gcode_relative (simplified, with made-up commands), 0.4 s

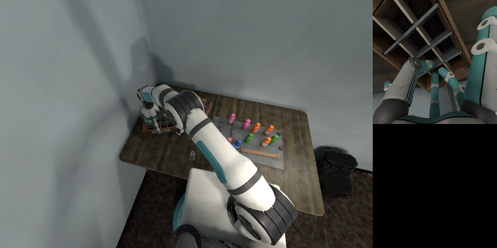R 504 532 70, -1 2 -100, -36 93 2, 17, tips 0 -15 146, 111 -36 131, 9 13 147, -11 15 146, -107 -35 134. Base. Camera 9 204 923, 51 10 -86, 20 -98 0

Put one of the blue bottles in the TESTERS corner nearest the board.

G91 G1 X-0.8 Y0.6 Z79.3 A-0.9 B-0.2 C0.0 S15.0
M100 (middle) -0.9 -0.7 -0.5
M100 (ring) 1.8 -3.2 1.0
M100 (little) -2.8 -0.6 -1.9
